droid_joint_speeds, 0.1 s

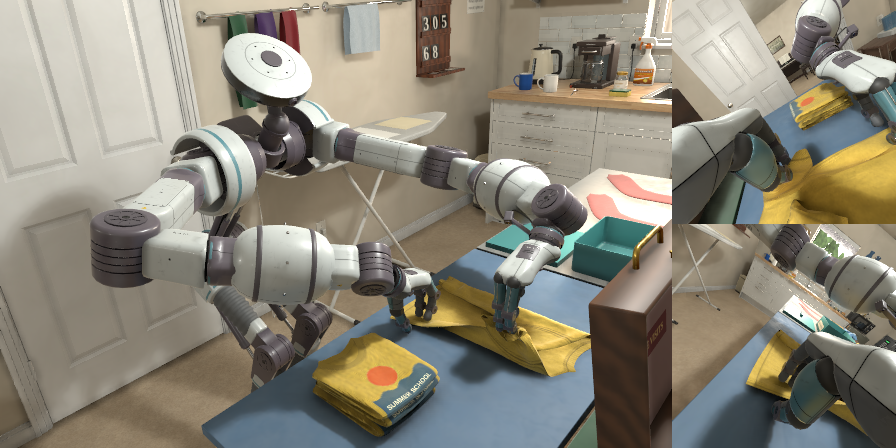R joints -48 118 72 107 128 -43 -55, 692 -186 826, 3 18 -98, 18 97 18, 35, tips 21 31 153, 30 86 155, 6 85 155. L joints 118 6 -75 47 120 -68 -64, 895 -188 885, -4 -25 -97, 10 96 -25, 0, tips 21 -47 154, 28 -65 155, 6 -61 154. Torso joints 292. Base. Camera 1148 -1053 1485, -55 73 -39, 81 58 -7

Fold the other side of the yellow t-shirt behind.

[-0.06, 0.00, 0.05, 0.00, 0.09, 0.07, -0.09, 0.79, 0.000, 0.010, 0.000, 0.000, -0.013, -0.005, 0.000, -0.015, -0.005, 0.00, 0.00, 0.00, -0.01, 0.00, 0.00, -0.01, 1.00, 0.000, 0.000, 0.000, 0.000, 0.000, 0.000, 0.000, 0.000, 0.000, 0.000, 0.000, 0.000, 0.00]
